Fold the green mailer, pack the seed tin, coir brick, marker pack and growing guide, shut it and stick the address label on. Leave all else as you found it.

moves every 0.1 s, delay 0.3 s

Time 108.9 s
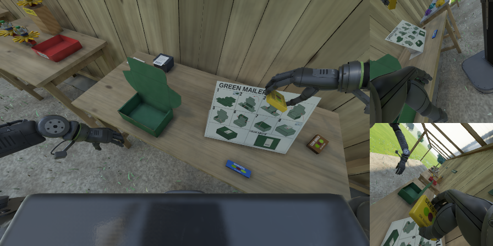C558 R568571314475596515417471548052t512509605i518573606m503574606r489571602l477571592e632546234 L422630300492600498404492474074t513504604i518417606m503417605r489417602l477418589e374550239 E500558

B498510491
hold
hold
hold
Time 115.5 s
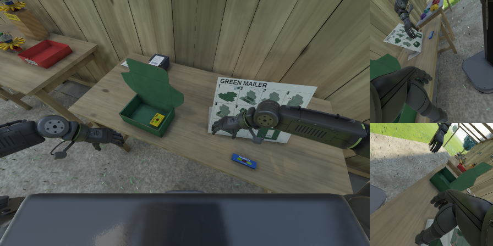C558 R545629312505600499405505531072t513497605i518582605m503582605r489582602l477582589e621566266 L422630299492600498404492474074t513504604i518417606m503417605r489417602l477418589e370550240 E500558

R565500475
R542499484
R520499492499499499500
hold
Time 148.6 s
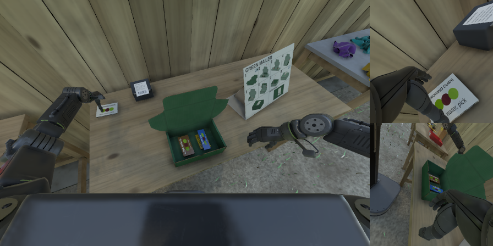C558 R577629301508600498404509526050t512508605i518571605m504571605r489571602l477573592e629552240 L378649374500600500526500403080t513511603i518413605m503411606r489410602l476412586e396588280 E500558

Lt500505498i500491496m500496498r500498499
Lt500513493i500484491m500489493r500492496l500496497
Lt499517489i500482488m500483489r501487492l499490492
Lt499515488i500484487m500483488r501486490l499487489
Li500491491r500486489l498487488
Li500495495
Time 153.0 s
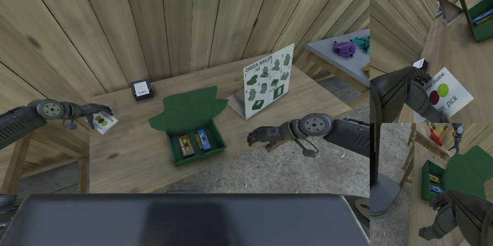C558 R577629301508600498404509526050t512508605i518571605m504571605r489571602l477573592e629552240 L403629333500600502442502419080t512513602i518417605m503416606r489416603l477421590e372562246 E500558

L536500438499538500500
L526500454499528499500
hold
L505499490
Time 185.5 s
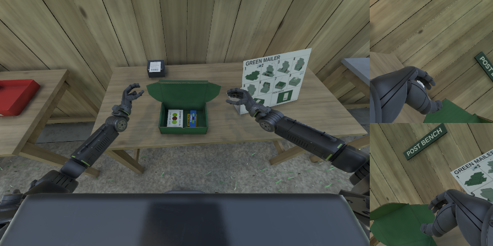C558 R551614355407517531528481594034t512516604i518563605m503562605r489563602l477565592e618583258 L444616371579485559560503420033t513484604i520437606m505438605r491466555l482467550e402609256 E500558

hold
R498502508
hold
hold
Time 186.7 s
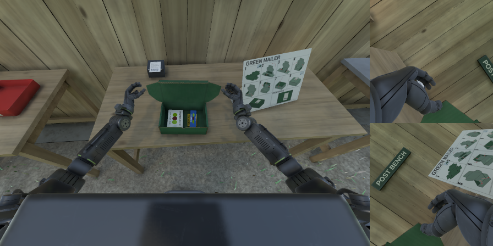C558 R551615371423483562563500578034t512516604i518563605m503562605r489563602l477565592e594611258 L445616372578482560561500421033t513484604i520437606m505438605r491466555l482467550e406611258 E500558

hold
Le496496503
Le491491506
R499499499t500503500i500497500m500499501r500498500l500499500 Lt500498500i500503499m500502500e488488508
R490500499t500506500i500494500m500496501r500496500l500496500 L508499498t500496500i500506499m500504500e495494506
R480500498 L518499498500499500500t500496500i500505500m500504500e507504503
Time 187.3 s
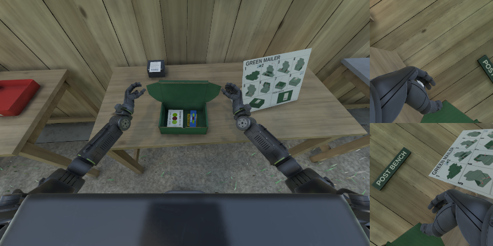C558 R550615371423483562563500578034t512516604i518563605m503562605r489563602l477565592e594611258 L445616372578482560561500421033t513484604i520437606m505438605r491466555l482467550e405611258 E500558

R472500498t500505500i500494500m500494500r500496500l500496500 L527499497t500496500i500504500m500504500
R470499498t500504500i500494500m500494500r500496500l500496500 L530499497t500497500i500504500m500504500
R477499498t500504500i500494500m500494500r500496500l500495500 L523499497t500497500i500505500m500504500
Rt500504500i500494500m500494500r500496500l500495500 Lt500497500m500504500
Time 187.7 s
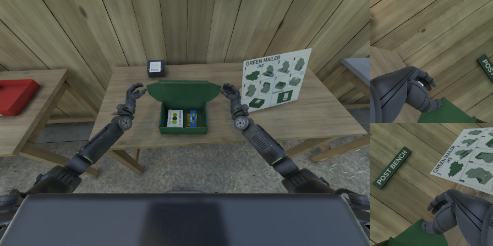C558 R547616371423483562562500578025t512521604i518558606m503559606r489560602l477561592e592612258 L448616372578482561562500421026t513480604i520442605m505441605r491466555l482467550e404609259 E500558

Rt500504500i500494500m500494500r500496500l500494500 Lt500496500i500504500m500504500
Rt500504500i500494500m500494500r500496500l500494500 Li500505500m500504500
Rt500504500i500493500m500494500r500496500l500494500 Lt500496500m500504500
Rt500500499i500499499m500494499r500496500l500494500 Lt500496500i500505500m500504500
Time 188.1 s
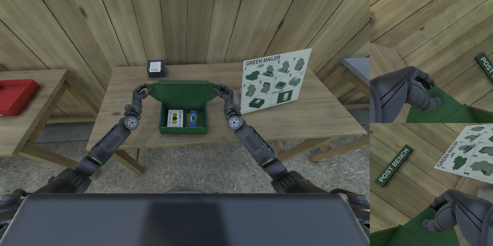C558 R540615371423483562563500578013t513526605i518551606m503551606r489555602l477556592e585616257 L455616371577482561562500422017t513477604i520447605m505446605r491466555l482467550e409613259 E500558

R499499499t500505499i499496498m500499499r500493500l500491500 Li500505500m500504500
Rt501513496i499493497m500499498r500490500 Lt499496500i499505500m500505500
Rt502518494i499491496m501498498l501497499 Lt499500500i499500500m500505500
R499499498500501500500t502519493i499492497l502496499e499500501 L502499498500499500500t500501500m500505500
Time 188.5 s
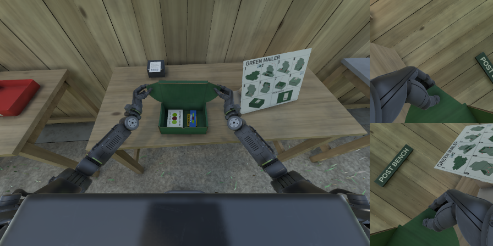C558 R540615371423483562562500578007t513526605i518547606m503544605r489550602l476548592e585616257 L455616371577482561562500421008t513473604i521452605m505451605r491466555l482467550e409613259 E500558

R497499493500507501500i499493497m500497499r501497500e478513488 L504499493500493500500t500497499i499504499m500500499
R496499486500514501500r501497499l501497499 L506499486500486500500t501490497i499508498m500502498r500500499l501500498
R492500477500520501500l501497499e438530462 L510500477500480500500t502483494i498511496m500505496r500500497
R487500471500523500500i500492497e442524463 L513500470500478500500t502483494i498512496m500506497e577533455
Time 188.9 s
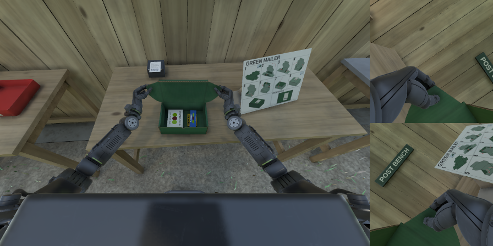C558 R539615371423483562563500578001t513530604i517543604m504543604r489542602l476545592e585616257 L455616371577482561562500422005t513472604i520453606m505456606r491466555l482467550e410614258 E500558

R481501470500520500500t502515494l500498499e458515472 L519501469500480500500l501500498e561521464
R474501474499516501500i500491497m501497499r501496498e474508482 L524501472500485500500t501487495i497510496m499507497r500500498e538511475
R468501479499511501500e483504492 L530501478500489500500m499507496r500500498l500500498e521505486
R465503483499508501500e487502499 L533503482500493500500r500500498l500500498e511502494
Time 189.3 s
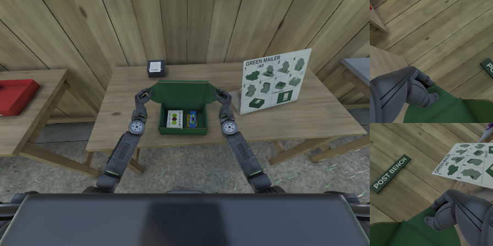C558 R537615365437483576577499564000t513531604i517543604m503543604r489542602l476544592e571624248 L458616365564482575576500435000t513467603i521456606m505456604r491466553l482467548e428624247 E500558

R471508481500507500500e494501498 L528508481e499500495
R479513477500506500500t501517494i500494497r501496498l501500500e502500495 L519514477t501485494i499507497m499506497r500500498l500500498e488499492
R486520472500505501500t502516494m500494497e504500489 L511520473e483498487
R490524471500504501500 L506525472e483498485
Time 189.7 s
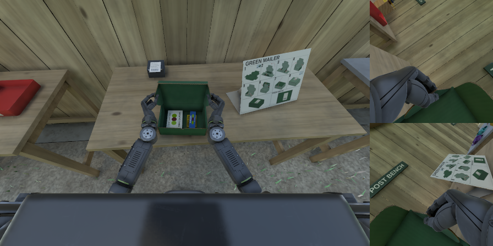C558 R529616359448483584585500553000t513530604i517541605m504544604r489543603l476542591e564626244 L465616359553483583584500446000t513469604i519457605m505456604r492467551l482467546e437627241 E500558

R493528472499503501500t504515495m500490495r501491495 L503528474t503486495m500512495r500499498l500499499e485498485
R496531475499503500500 L501531476499502500500t505486495m500514493e486498487
R498533478499503500500t506514496r501490495 L501533479e487497491
R499533481499503500500r501492496 L500533482
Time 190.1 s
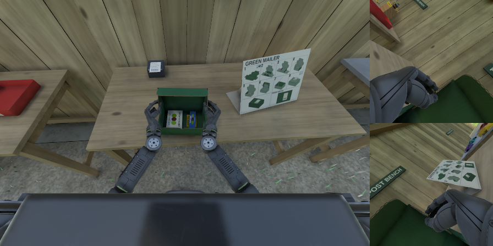C558 R526621350455482588589499545002t510531603i519544605m504547606r489547604l477543591e564626241 L468622351551482584585501448002t510468603i521455606m505451606r492467549l482467544e434626238 E500558

R499526487 L500526487t506487495i497511495m497514492r500499499l500499499
hold
hold
R499503498
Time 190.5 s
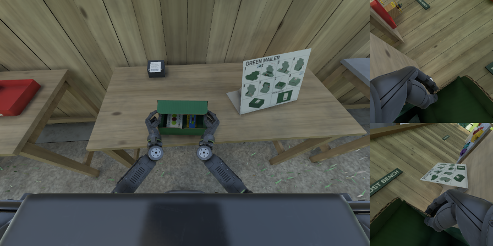C558 R526631343460482590591499541001t512531604i519543605m505546605r489546603l477542591e564627237 L468632344552482584585500448002t510468603i521455606m507452606r492466548l482466544e430625234 E500558

Lt508486495i496509496r500499500
hold
Rt505512496i498492497 Lt504492498i498505498m499508497
Rt505511496 Lt500499500i501501500m500501500r500501500
Rt505510497i498493497 L503500499t500501500i501499500m500499500r500501500
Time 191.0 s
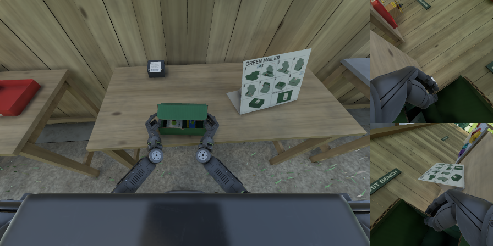C558 R526634342460482590592499540001t512531604i519543605m504546605r489545603l477542591e563627236 L467634343552482584585500447002t511468603i521456605m506452605r492465547l481465543e429625233 E500558

L502499500t500501500i501499500m500498500
Rt504510497r501494497 L502498500t500502500i500498500m500497500
Ri499494498 L501498500t500502500i500498500m500497500
Rt504510497 Lt501509500i500489499m500492500r500500502l500500501
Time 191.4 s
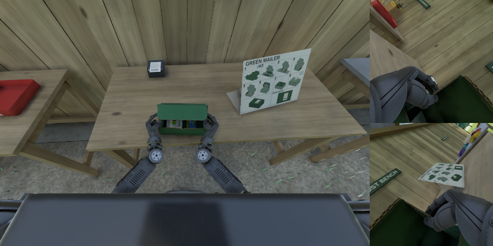C558 R526634342460482590592499540001t513531604i518543605m504545605r489545603l477542591e563627236 L468634342552482583585500447004t510470604i522454606m506452605r492465547l482465543e429625233 E500558

L500498499t502514501i499482499m499488500r500501505l501502504
L500498495t502519501i499476498m500483500r500501504l500501503
Ri499495498r501495498 L500497485t501518500i498480499m499483500l500502505
Rt503509497 L496497475t501511500i499490500r500500502
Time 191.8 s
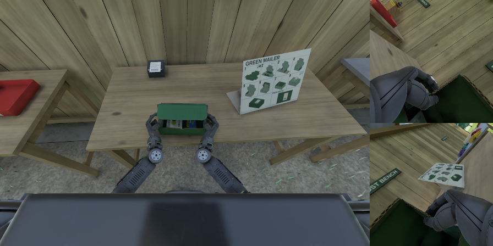C558 R526634342460482590592499540002t513530604i518543605m504545605r489545602l477542591e563627236 L468634342553483583584500446011t510473604i522450606m506447605r492465547l481465543e429625233 E500558

L490496469i499498501l501501503
L478496468r500500502
L464495471r500500502
L462491478505504504500l500500501
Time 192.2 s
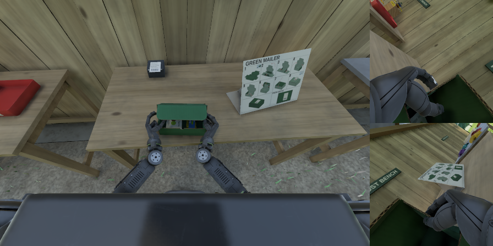C558 R526634342460482590592499540002t514530604i518543605m504545605r489545602l477542591e563627236 L468633339553483583584500446053t512493604i520426604m506428605r492466552l482467548e428625230 E500558

L474484489513512514500r500500502
L490477498520520524500
Rt501510497i500496498m499494496 L501473504522527533500
L505471505520530538500
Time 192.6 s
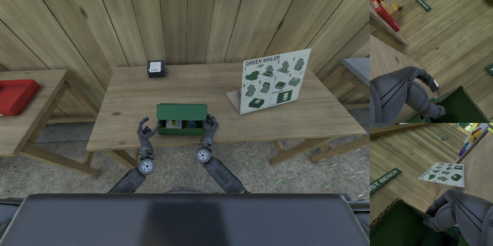C558 R526634342460482590591499540002t514529604i517542605m504544605r489544602l477542591e563627236 L459632330554483583584501446055t513495605i520427605m505427605r492466554l482467550e419621222 E500558

L507470505517530543500
L507469505514527546500
L509468504512521548500
L510467504510511546500
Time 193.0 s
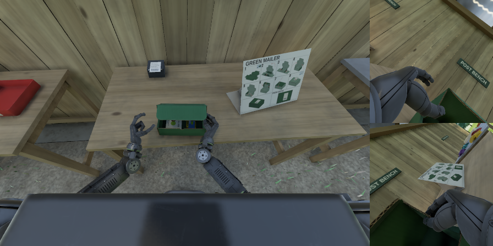C558 R526634342460482590591499540002t513529604i518542605m503544604r489544602l477542591e563627236 L458624329577487563562537431055t513495605i520427605m505426605r492466555l482467550e401612231 E500558

L512467502509499541500
L515469500508489535500
L517471498507484530500
L521474498504482526500
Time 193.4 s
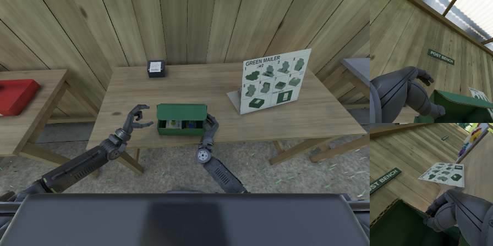C558 R526634342460483590591499540002t513529604i518542605m503544604r489544602l477542591e564627236 L461615330588524542516568428055t513495605i520427605m505426605r492466555l482467550e386596241 E500558

L530478499501482521500
L544483502497484516500
L561489504493487512500e615542505
L574493506490491511500e594525523
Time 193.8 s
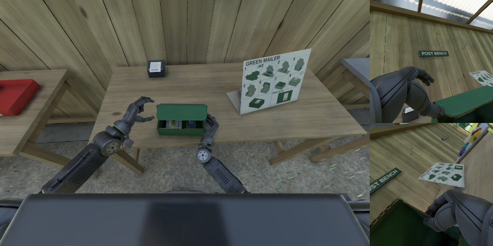C558 R526634342460483590591499540002t513529604i518542605m503544604r489544602l477542591e564627236 L466607331568548555499576435055t513495605i520427605m505426605r492466555l482467550e398609229 E500558

L582495506487494512500e570513540
L571500507488497512500e543506545
L547509509492498509500e514501537
Rt500510498m501493497 L523516509e494499523
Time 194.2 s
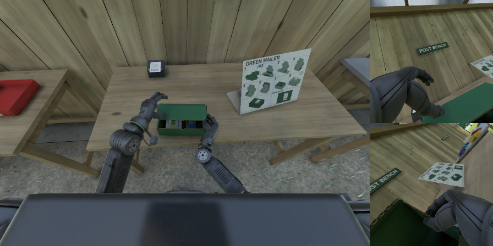C558 R526634342460482590591499540002t513529604i518542604m503544604r489544602l477542591e563627236 L479603332551560562497573432055t513495605i520427605m505426605r492466555l482467550e435626228 E500558

L507514506
hold
hold
hold
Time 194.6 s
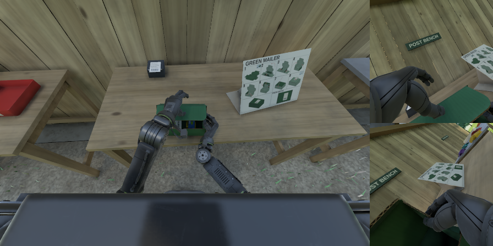C558 R526634342460483590591499541002t513529604i518542604m503544604r489544602l477542591e563627236 L500605335540573556492563423055t513495605i520427605m505426605r492466555l482467550e445627239 E500558

hold
Rt501509497i499498499m501495497r501497499 L498507498e492500499
Rt500503499i500499500m500498499r500499500 L497513498500499500500e486500497
R500499500t500499500i500501500m500501500r500501500 L497515498e484499498
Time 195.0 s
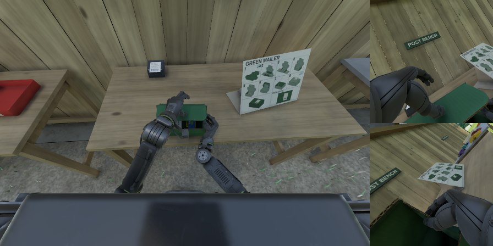C558 R526634342460483590591499540002t512529605i518542604m503544604r489544602l477542591e563627236 L500607336540573556492563423055t513495605i520427605m505426605r492466555l482467550e443627240 E500558

R500498500t500499500r500501500l500501500 L498511499e487499500
Rt500498500i500502500m500502500r500502500l500503500 Le491499501
R500497499t500498500i500503500m500503500r500503500l500504500 L499503500
Rt500495500i500507500m500507500r500506500l499506500 Lt499502500
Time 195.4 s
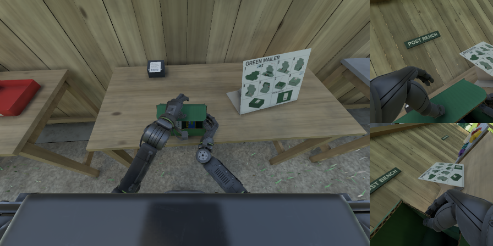C558 R526634342460483590591500541004t512527605i518543605m503545604r489545602l477542591e563627236 L500611336540573556492563423054t513493605i520427605m505426605r492466555l482467550e440627240 E500558

R500498497t500491500i500513501m500512501r500510499l499513501
R500498489t500487500i500518501m500516501r500514500l499516501 Lt498503500
R501498479t500484500i500520501m500517501r500517500l500520501
R506497471t500483499i500519500m500518500r500519501l500520499 Lt498503499
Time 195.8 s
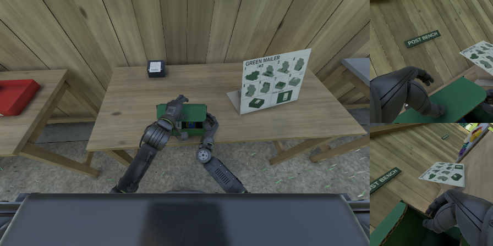C558 R526633342460483590591500541010t512525605i518546605m503548604r489548602l477546591e563627235 L499612336540573556492563423054t514493605i520427605m505426605r492466555l482467550e438627240 E500558

R514496468t500482500i500519500m501519500r500521500l499519497
R529495469t501482499i500517500m501519500r500520500l500516495
R540494473501499499500t501487498i500515498m500516499r500516499l500512495 Lt499501500
R538493486503494490500m500510499r500510499l501508496
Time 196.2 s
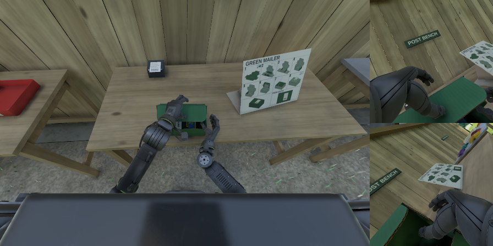C558 R527633336459483590591500541053t512506605i518571606m503571605r489570603l476572592e565626231 L499612336540573556492563423055t513495604i520427605m505426605r492466555l482467550e438627240 E500558

R529493500506487480500t500497499m500504500
R519493511507482471500r500502500l500502499
R515494516508479468500 Lt500500501
R514494517508479467500
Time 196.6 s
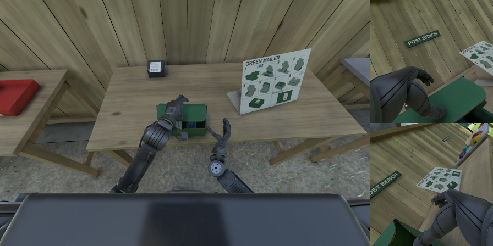C558 R538631328456484588590495544081t513490603i518589604m503589605r489589602l477587586e575623223 L499612336540573556492563423056t512495604i520427605m505426605r492466555l482467550e438627241 E500558

R514494517508478467500 L500500499t501499500
R514493517508478466500
R513493516508478466500
R511492516508479466500
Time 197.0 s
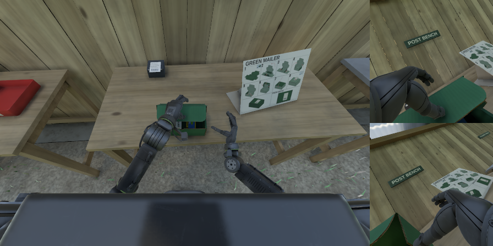C558 R542630332436494576573466559081t513489603i518589604m503589605r489590602l476588586e592616230 L499612336539573556492563423056t512496605i520427605m505426605r492466555l482467550e438627240 E500558

R509492516508479467500
R507493517508478467500
R506493518508478466500
R504493522508478466500 Lt501500500
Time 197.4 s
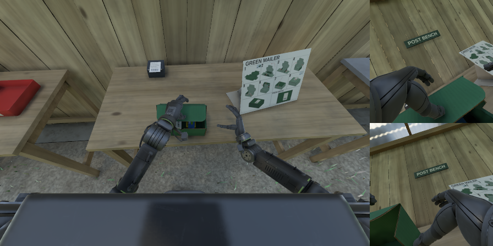C558 R545628338420518557534436569081t513489603i518589604m503589605r489590602l476588586e606605241 L499612336539573556492563423055t512495604i520427605m505426605r492466555l482467550e437627240 E500558

R501494526508478466500
R496494530508478466500
R493495532508479466500
R490495532508479466500
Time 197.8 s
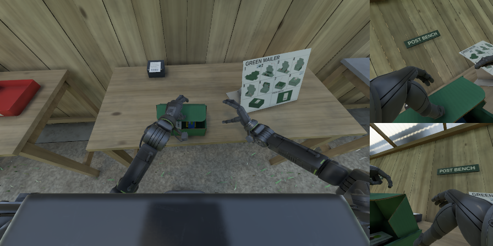C558 R547627344420544540491425565081t513489603i518589604m503589605r489590602l476588586e614592253 L499612336539573556492563423055t513494604i520427605m505426605r492466555l482467550e437627240 E500558

R489495533508479466500
R488495533508478466500
R487496533509478466500
R487496532509478466500
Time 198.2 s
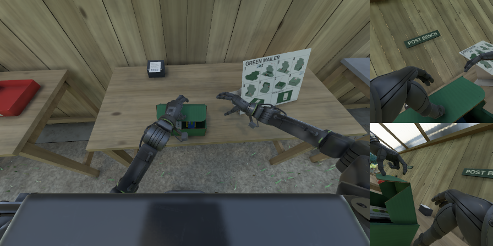C558 R545627353433569527449431551081t513489603i518589604m503589605r489590602l476588586e614582269 L499612336539573556492563423055t513494604i520427605m505426605r492466555l482467550e437627240 E500558

R487496532509479465500
R487496531509479465500 Lt500501500
R484497530508480467500
R469503522506485476500 Lt499501500
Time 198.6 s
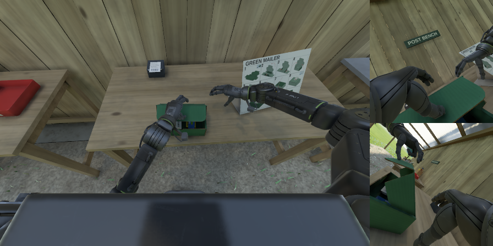C558 R542627364456587520417452528081t513489603i518589604m503589605r489590602l476588586e606572285 L499612336539573556492563423055t513494604i520427605m505426605r492466555l482467550e438627240 E500558

R452511513
R439517505
R434521502
R437528502
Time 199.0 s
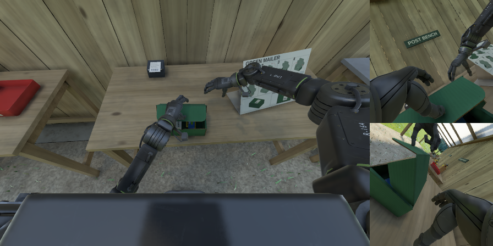C558 R537628373482596521402481507081t513489603i518589604m503589605r489590602l476588586e593563299 L499612336539573556492563423055t513494604i520427605m505426605r492466555l482467550e438627239 E500558

R443536501
R457541498
R471539494
R484528494
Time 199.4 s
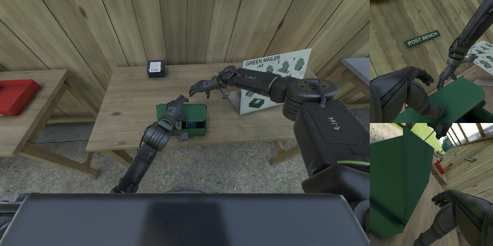C558 R517635375485596522402483505081t513489603i518589604m503589605r489590602l476588586e580566306 L499612336539573556492563423055t513494604i520427605m505426605r492466555l482467550e438627239 E500558

R493515495
Lt498501500
hold
hold
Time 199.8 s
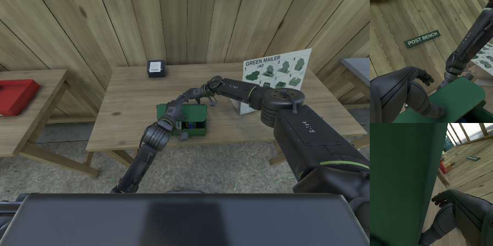C558 R508646374484596522402483505081t513489603i518589604m503589605r489590602l476588586e568575306 L500612336539573556492563423055t513494604i520427605m505426605r492466555l482467550e438627239 E500558

hold
hold
hold
hold
Rt502500500
hold
hold
hold
hold
Rt502501500
hold
Rt502501500
Rt502501500
Rt502501500
Rt502502500
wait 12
Lt498502500
hold
hold
hold
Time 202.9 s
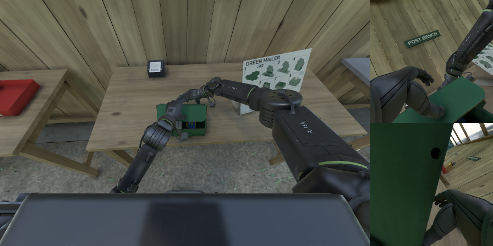C558 R507647374485596522402483505081t513494603i518589604m503589605r489590602l476588586e567576306 L500612336539573556492563423055t513494604i520427605m505426605r492466555l482467550e438627239 E500558

Lt499501500
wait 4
Lt499500500
hold
hold
Rt502500501
Lt499500500
Lt499500500
Rt502500500 Lt500500499
Lt501500500
hold
hold
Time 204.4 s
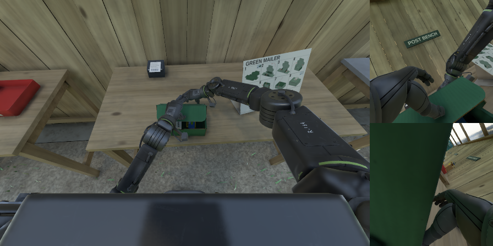C558 R507647374485596522402483505081t513493604i518589604m503589605r489590602l476588586e567576306 L499612336539573556492563423055t512495605i520427605m505426605r492466555l482467550e438627239 E500558

hold
hold
hold
hold
hold
Rt502501500
hold
hold
hold
Rt501500500
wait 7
Rt502500500
hold
hold
Rt502500500
hold
hold
hold
hold
Lt500500499
hold
hold
hold
hold
Lt500500501
hold
Lt500501501
hold
hold
hold
